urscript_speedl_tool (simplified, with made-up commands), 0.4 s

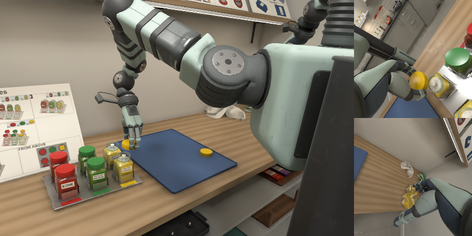R 398 89 908, 0 100 0, -4 0 100, 81, tips 13 -10 103, 18 89 104, 3 90 105, -11 90 102. L -126 345 722, -1 100 1, -51 -2 86, 45, tips 13 -10 104, 20 -67 105, 5 -67 105, -8 -36 47. Base. Camera 485, 2 33 94, 100 -7 0

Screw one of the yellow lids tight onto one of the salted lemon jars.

right: speedl(in_tool([0.001, -0.001, -0.001, 0.00, 0.00, 0.00]), a=5)
right: rq_move(0)
right: set_thumb([0.000, 0.000, 0.000])
right: set_index([0.000, 0.000, 0.000])
right: set_middle([0.000, 0.000, 0.000])
right: set_ring([0.000, 0.000, 0.000])
left: speedl(in_tool([0.034, 0.003, 0.050, -0.29, 0.00, 0.00]), a=5)
left: rq_move(160)
left: set_thumb([0.000, 0.000, 0.000])
left: set_index([0.000, 0.000, 0.000])
left: set_middle([0.000, 0.000, 0.000])
left: set_ring([0.000, 0.000, 0.000])
set_base([0.000, 0.000, 0.000])
